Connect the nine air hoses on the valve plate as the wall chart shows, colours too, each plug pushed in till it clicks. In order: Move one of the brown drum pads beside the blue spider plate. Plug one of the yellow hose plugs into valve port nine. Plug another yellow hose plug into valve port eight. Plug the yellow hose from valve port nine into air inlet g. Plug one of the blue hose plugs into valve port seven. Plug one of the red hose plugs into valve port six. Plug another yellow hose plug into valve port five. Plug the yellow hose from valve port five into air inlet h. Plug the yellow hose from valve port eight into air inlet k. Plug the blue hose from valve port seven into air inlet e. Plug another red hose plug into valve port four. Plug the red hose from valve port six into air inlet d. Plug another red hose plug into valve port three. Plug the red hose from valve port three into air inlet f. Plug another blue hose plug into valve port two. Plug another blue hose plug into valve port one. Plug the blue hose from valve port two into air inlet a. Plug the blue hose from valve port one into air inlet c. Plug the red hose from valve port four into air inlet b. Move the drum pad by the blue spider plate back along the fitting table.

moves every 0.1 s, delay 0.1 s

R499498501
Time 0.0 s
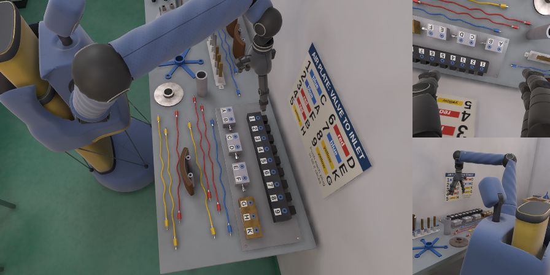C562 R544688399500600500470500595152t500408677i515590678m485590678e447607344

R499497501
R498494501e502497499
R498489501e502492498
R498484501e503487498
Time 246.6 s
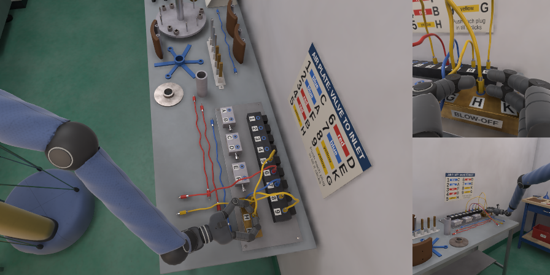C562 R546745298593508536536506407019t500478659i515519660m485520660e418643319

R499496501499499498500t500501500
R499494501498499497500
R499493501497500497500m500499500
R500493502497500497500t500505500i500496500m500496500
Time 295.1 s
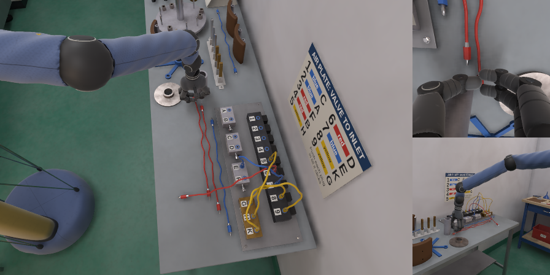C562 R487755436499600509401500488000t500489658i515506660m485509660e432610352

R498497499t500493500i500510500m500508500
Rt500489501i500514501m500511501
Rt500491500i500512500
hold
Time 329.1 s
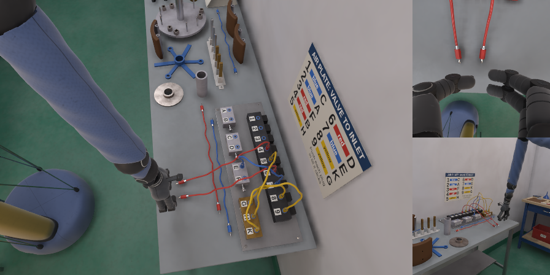C562 R467748318514599502514500401021t500478658i515521660m485521661e426554333

hold
R498498500
hold
hold
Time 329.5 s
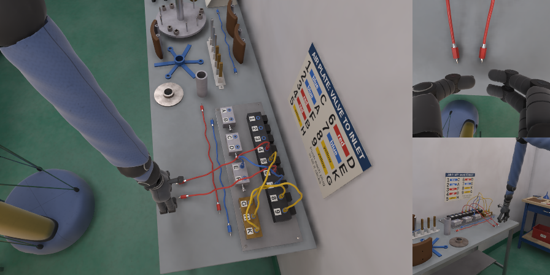C562 R467751318513599502514500401021t500478658i515521660m485521661e427558333

hold
R500500500
R500500501
hold
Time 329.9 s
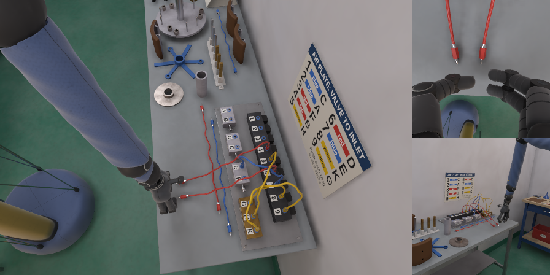C562 R467751318513599502514500401021t500478658i515521660m485521661e427559333

R499498500
hold
hold
R512504502500502498500
R525509503500504496500
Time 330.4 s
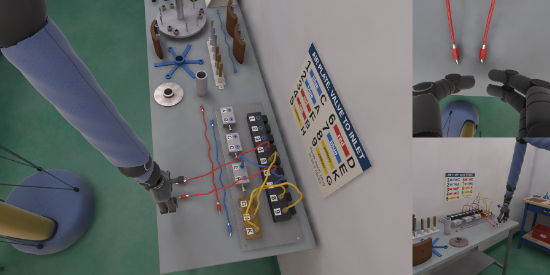C562 R468751318513599502514500401021t500478658i515521660m485521661e427559333

R530512504500505496500
R529511503500505495500
R520510502
R511508501
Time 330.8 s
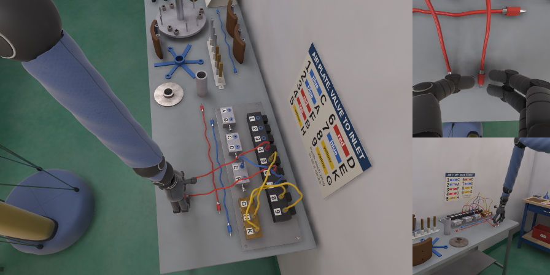C562 R481757319519598501507500400021t500478658i515521660m485521661e429566334

R505508500
R502508500
R501506500
R499505500
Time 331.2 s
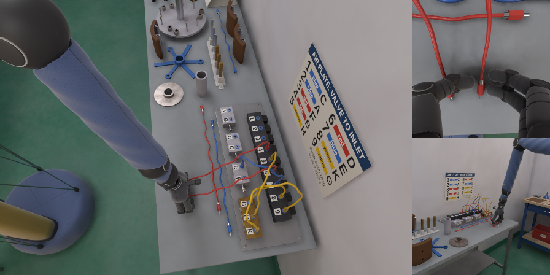C562 R484761320519598501507500400021t500478658i515521660m485521661e430571334

hold
R499500499
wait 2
R499498500t500504500i500496500m500496500
R499496500t500505500i500495500m500495500
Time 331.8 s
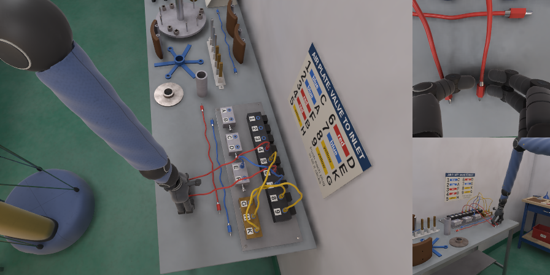C562 R484762320519598501507499400019t500479658i515520660m485520660e430573334

Ri500495500m500495500
R499498500t500503500i500495500m500495500
Rt500503500i500495500m500499500
Rt500498500i500495500m500501500
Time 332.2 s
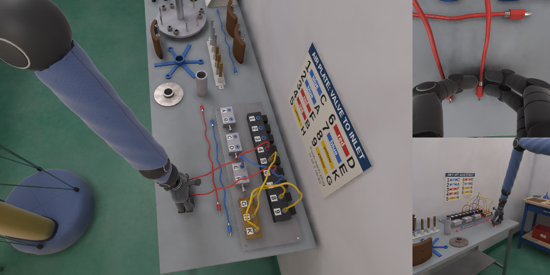C562 R484762320520598501507499400010t500483659i515515660m485515660e430573334

Ri500495500
Ri500495500
Ri500495500
Ri500495500
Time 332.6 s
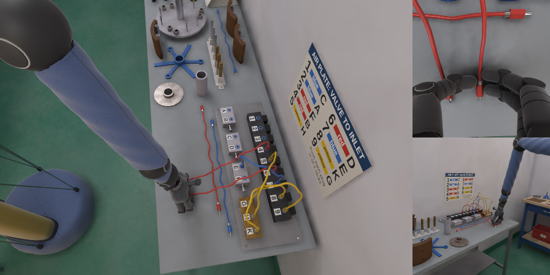C562 R484762320520598501507499400010t500481659i515509660m485516660e430573334

Ri500495500
Rt500503499i500499499m500499499
R499496499t500507498i500497498m500495498
R499492499t500510496i500495496m500493497
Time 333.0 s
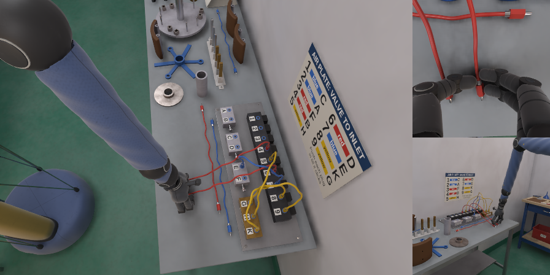C562 R484762320520598501507499400007t500481658i515506660m485516660e430573334

R499488500t500510495i500494496m500492497e499498495
R499486500t500508496i500494497e499497495
R499482501t500508496i500493497
R499480499t500506497i500495498m500495498
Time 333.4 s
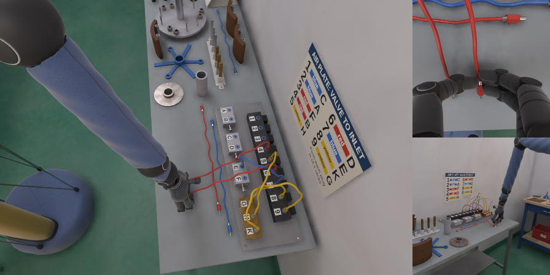C562 R484757320520598501507499400003t500484658i515506660m485514660e429569333

R499487500t500504498i500496499m500497499
Rm500496499
Ri500496498
hold
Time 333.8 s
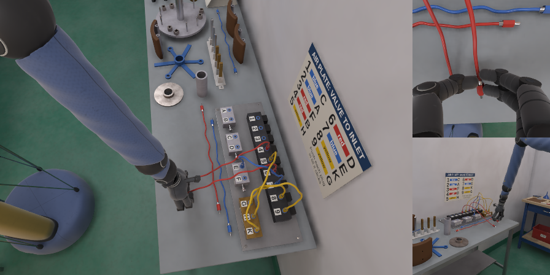C562 R484753320520598501507499400003t500484659i515505660m485514660e428564333

Rt500505498
hold
hold
hold
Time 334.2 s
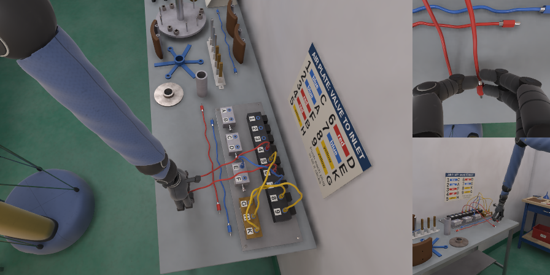C562 R484753320520598501507499400003t500484659i515505660m485514660e428564333

hold
hold
Ri500495498
Rm500495498
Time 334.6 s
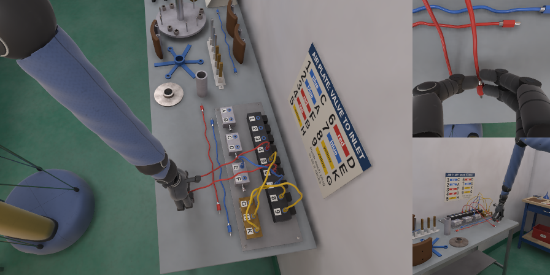C562 R484753320520598501507499400003t500484659i515506660m485514660e428564333

Rt500506497
Ri500495497
hold
R499498500
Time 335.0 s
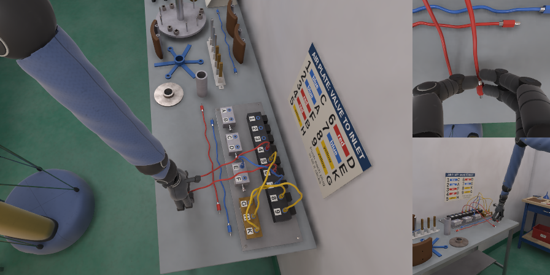C562 R484753320520598501507499400003t500484659i515505661m485513660e428564333

hold
hold
hold
hold
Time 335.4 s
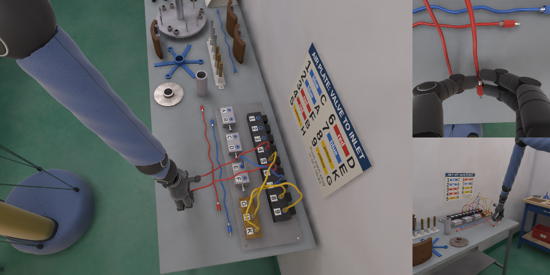C562 R484753320520598501507499400003t500484659i515505661m485513660e428564333

hold
hold
hold
hold
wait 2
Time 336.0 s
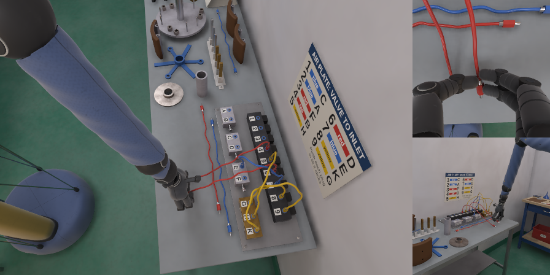C562 R484753320520598501507499400003t500484659i515505661m485513660e428564333

hold
hold
hold
Rm500495497
Rt500507496i500494497
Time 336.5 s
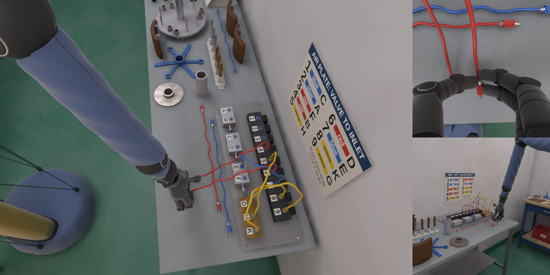C562 R484753320520598501507499400003t500484659i515505661m485513660e428564333

hold
hold
hold
hold
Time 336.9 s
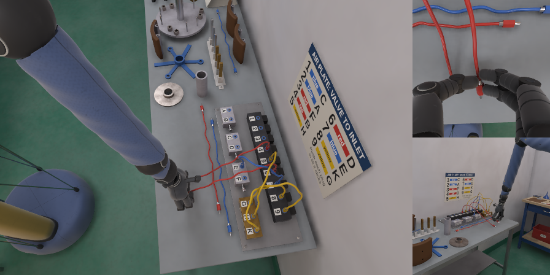C562 R484753320520598501507499400002t500484659i515505660m485513660e428564333

hold
hold
hold
hold
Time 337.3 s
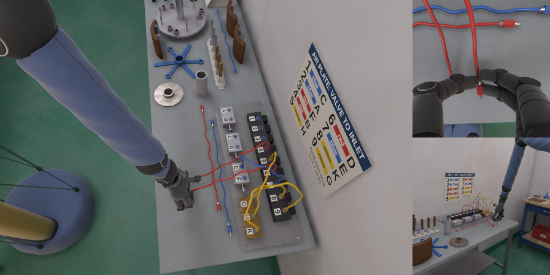C562 R484753320520598501507499400002t500484659i515505660m485513660e428564333

hold
hold
hold
hold
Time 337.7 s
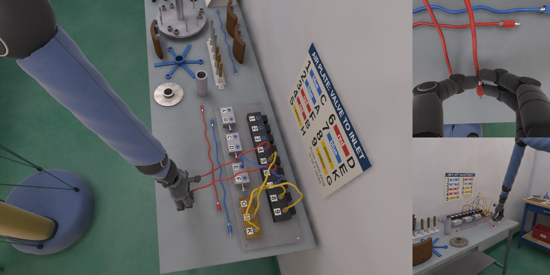C562 R484753320520598501507499400002t500484659i515505660m485513660e428564333

hold
hold
hold
hold
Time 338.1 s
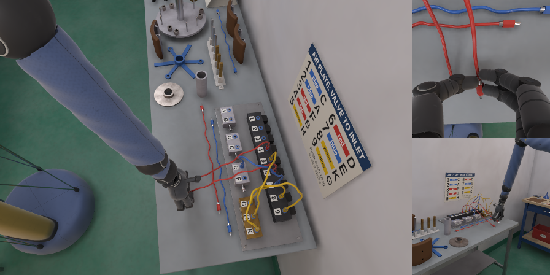C562 R484753320520598501507499400002t500484659i515505660m485513660e428564333

hold
hold
hold
hold
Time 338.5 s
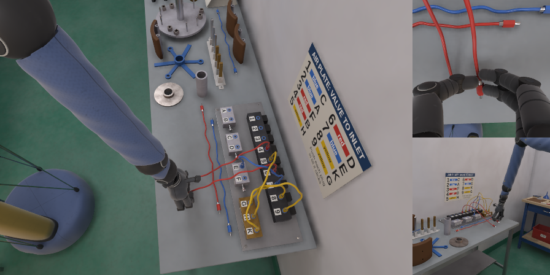C562 R484753320520598501507499400002t500484659i515505660m485513660e428564333

hold
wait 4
R499483501500501497500
R499467502500502495500
R500458504499503493500
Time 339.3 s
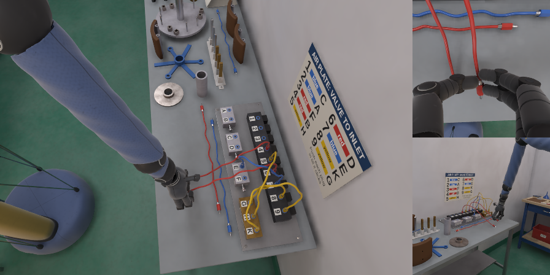C562 R484748320523597501506499400002t500485659i515505660m485513660e428561332

R500458507499504492500t500508496m500494497
R504460515499505489500
R508465522498505486500i500494496
R510474529498506484500t500509495i500493496m500493497e496492497
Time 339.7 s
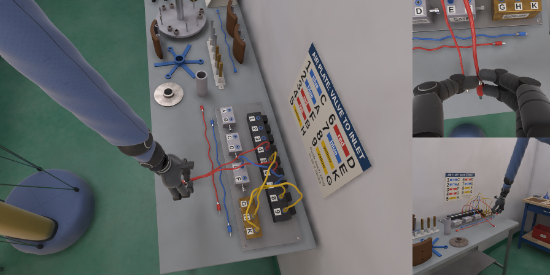C562 R486731325537593497499497400001t500485659i515505660m485513660e423545332

R512482533498506483500i500492495m500492496
R513489535498505482500
R513492535498505482500t500510495m500492496
R512495536498504482500
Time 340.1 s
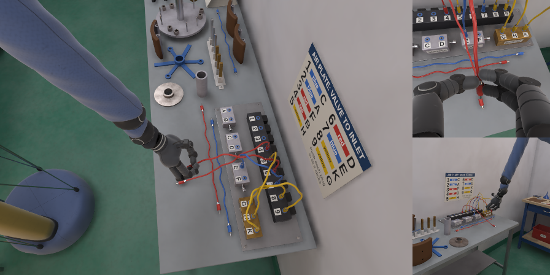C562 R492723339558581490490495401001t500485659i515505660m485513660e421542331

R512497536498504481500
R513499536499504481500
R514501536500503481500i500491495
R514504536500503480500
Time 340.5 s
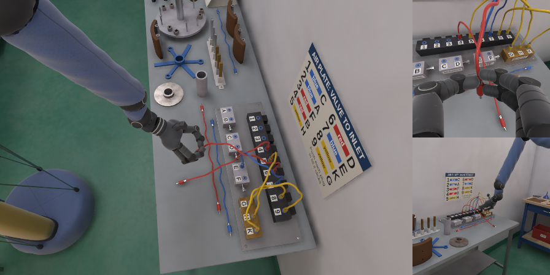C562 R499721354577563485483497402001t500486659i515505660m485513660e426554333

R513507535500503480500
R515509533501502480500
R519512529501502480500
R523519520501502481500
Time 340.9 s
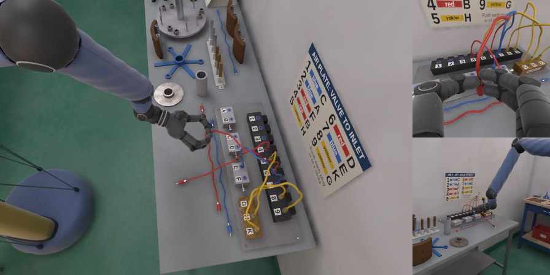C562 R507724369590539482479504402001t500486659i515505661m485513660e431576337

R527525512502502482500
R530526503502501485500
R530524496501501488500
R529517492500500492500
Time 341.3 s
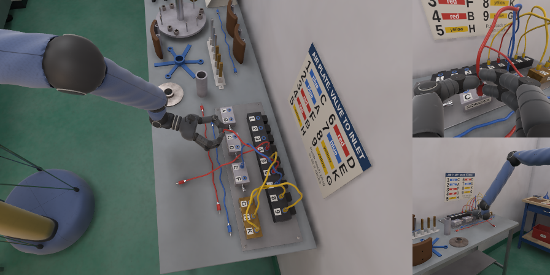C562 R520734373596518480478510403001t500486659i515505661m485513660e433602343

R528511492
R525505493501499499500
R520503495t500510494
R512502497
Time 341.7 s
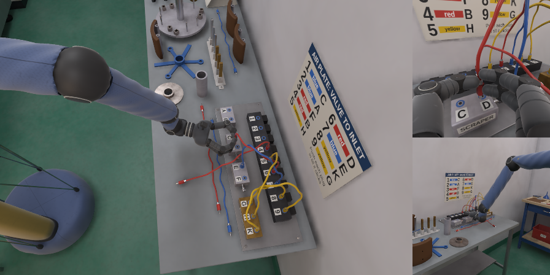C562 R534739370597513480478512403001t500486659i515505661m485513660e432611345

hold
hold
hold
hold
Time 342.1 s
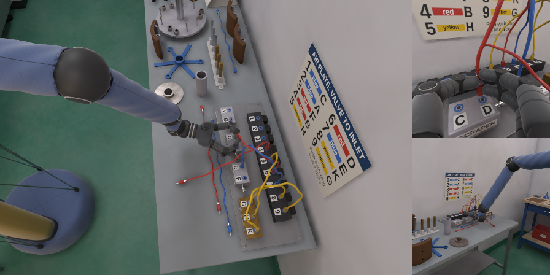C562 R535739370597513480479512403001t500486659i515505661m485513660e432612345

hold
R498498498
hold
R498498498
hold
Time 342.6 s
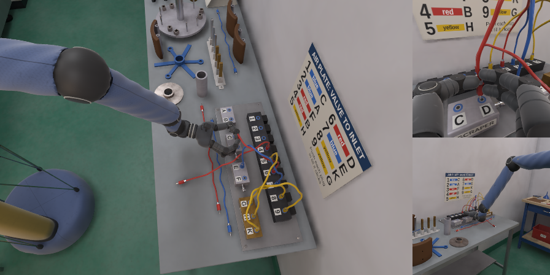C562 R535739369597513481479512403001t500486659i515505661m485513660e432611345

hold
hold
R498498499497500499500
R498499500495500498500
R498499500494500498500
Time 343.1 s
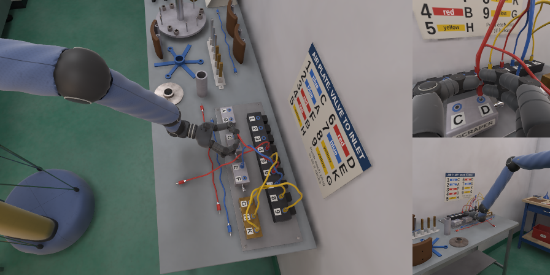C562 R534739369597512480479509403001t500486659i515505661m485513660e432612345

R499499500494500498500
R499500499
R500501498
R500500498
